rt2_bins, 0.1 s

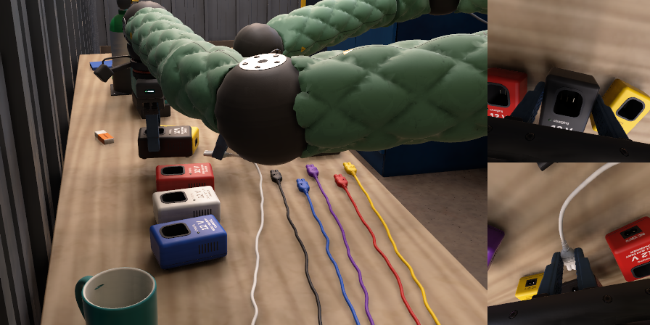R 857 171 44, 31 13 -94, -38 92 0, 18. L 963 235 67, 0 0 -100, 62 -78 -1, 64. Camera 231 1052 479, 50 -77 -39, -84 -54 0

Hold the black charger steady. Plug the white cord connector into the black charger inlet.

0 128 128 126 128 128 137 255 128 128 122 128 128 125 128
